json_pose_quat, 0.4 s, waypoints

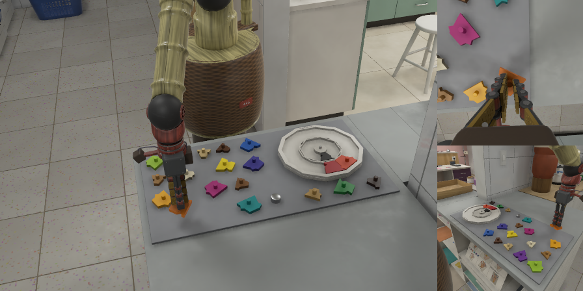R 561 -508 86, 1 0 -100, 91 -42 1, 10. Base. Camera 1355 -893 922, -67 44 -60, 58 81 -6
{"arm": {"position": [0.561, -0.508, 0.086], "rotation": [0.002, 0.842, 0.540, 0.004], "gripper": 0.010}, "base": [0.000, 0.000, 0.000]}

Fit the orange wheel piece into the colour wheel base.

{"arm": {"position": [0.590, -0.361, 0.098], "rotation": [0.000, 0.839, 0.544, 0.003], "gripper": 0.006}}
